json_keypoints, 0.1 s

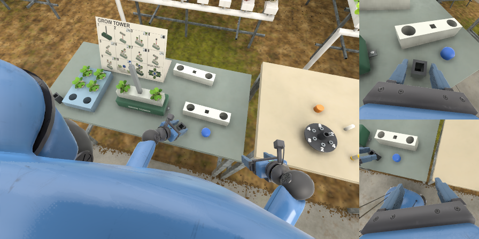R 350 -196 204, 47 25 -85, 48 -88 0, 80. L 435 148 51, 68 -35 -64, -45 -89 0, 57. Base. Camera 88 22 891, 41 16 -90, 36 -93 0
{"right": {"points": [294.0, -226.5, 305.6, 326.3, -151.9, 204.1, 374.0, -239.8, 204.0]}, "left": {"points": [352.9, 189.8, 127.6, 417.9, 113.9, 50.7, 452.3, 182.7, 50.4]}, "base": [0.0, 0.0, 0.000]}

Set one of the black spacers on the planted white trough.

{"right": {"points": [293.9, -226.5, 305.6, 326.2, -151.9, 204.1, 373.9, -239.8, 204.1]}, "left": {"points": [357.2, 187.0, 113.3, 422.2, 111.2, 36.4, 456.6, 180.1, 36.2]}, "base": [-0.1, -0.2, 0.000]}
